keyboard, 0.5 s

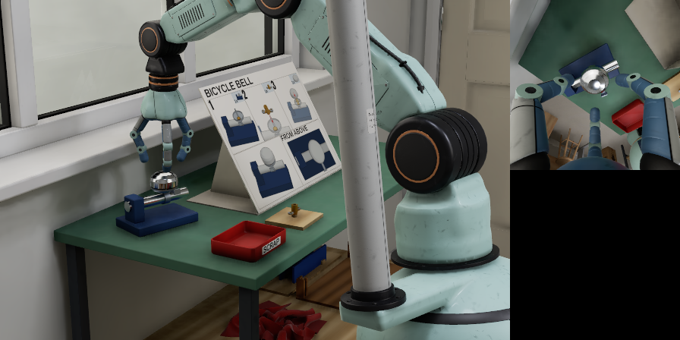R -191 472 1697, -4 100 4, 95 4 -30, 70, tips 0 -43 146, 37 21 147, -37 21 147. Camera 612, 0 28 96, 100 1 0

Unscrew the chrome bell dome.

> a1 f38 k2 e7 l2
